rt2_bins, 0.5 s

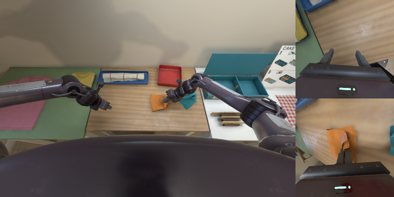R 482 -118 30, -3 59 -81, 4 -81 -59, 2. L 412 265 122, 26 0 -97, -42 -90 -11, 72. Base. Head 0 62. Camera 120 1 755, 47 0 -88, 0 -100 0

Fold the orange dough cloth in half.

0 128 130 128 128 128 128 253 128 128 128 128 128 128 88 128 128 128 128 128
